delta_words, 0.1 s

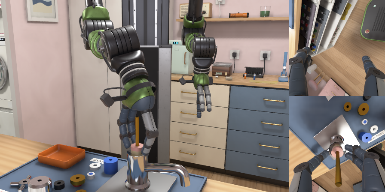R -15 253 604, 0 100 0, -57 0 82, 40, tips 0 -29 145, 12 28 147, -12 28 147. L 213 291 1008, -2 90 -44, 3 44 90, 126, tips 0 75 145, 12 -74 147, -12 -74 147. Base. Camera 375, 0 22 97, 100 0 0

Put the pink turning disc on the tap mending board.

R left 1 close 2t500502500i500498500m500498500 L right 0 tipaway 0 B500500500
